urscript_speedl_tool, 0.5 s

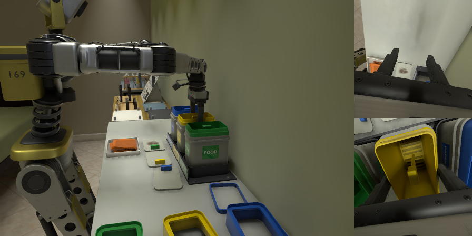R 80 286 1007, 0 100 0, -22 0 98, 95. L -164 205 1377, 0 100 0, 98 0 22, 58. Base. Camera 457, 0 27 96, 100 0 0

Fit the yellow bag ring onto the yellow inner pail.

speedl(in_tool([0.000, 0.000, -0.009, 0.00, 0.00, 0.00]), a=5) # right
rq_move(0) # right
speedl(in_tool([0.000, 0.000, 0.000, 0.00, 0.00, 0.00]), a=5) # left
rq_move(121) # left
set_base([0.000, 0.000, 0.000])
